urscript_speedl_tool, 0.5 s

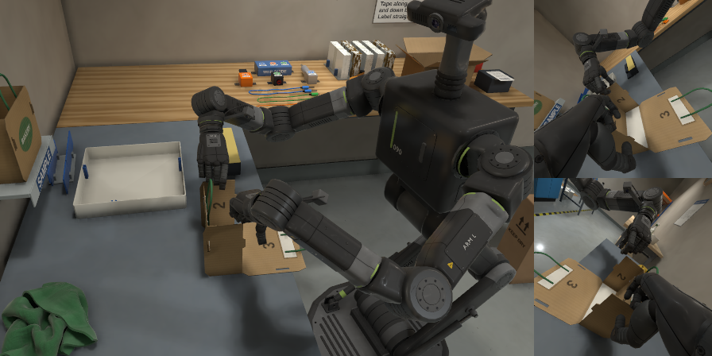R -85 657 880, 4 98 -21, 17 -21 -96, 18, tips 17 24 106, 17 70 107, 6 44 75, -10 40 66, -22 39 60. L 3 643 715, -7 98 16, 35 18 -92, 29, tips 16 -16 107, 16 -77 108, 6 -43 75, -10 -40 66, -22 -39 59. Base. Camera 799, 3 58 82, 100 -5 0

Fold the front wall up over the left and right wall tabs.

speedl(in_tool([-0.001, 0.002, 0.018, 0.01, 0.00, 0.00]), a=5) # right
rq_move(208) # right
set_thumb([0.000, 0.000, 0.000]) # right
set_index([0.000, 0.000, 0.000]) # right
set_middle([0.000, 0.000, 0.000]) # right
set_ring([0.000, 0.000, 0.000]) # right
set_little([0.000, 0.000, 0.000]) # right
speedl(in_tool([0.099, 0.025, 0.010, -0.05, -0.12, -0.70]), a=5) # left
rq_move(178) # left
set_thumb([0.000, 0.000, 0.000]) # left
set_index([0.000, 0.000, 0.000]) # left
set_middle([0.000, 0.000, 0.000]) # left
set_ring([0.000, 0.000, 0.000]) # left
set_little([0.000, 0.000, 0.000]) # left
set_base([0.000, 0.000, 0.000])
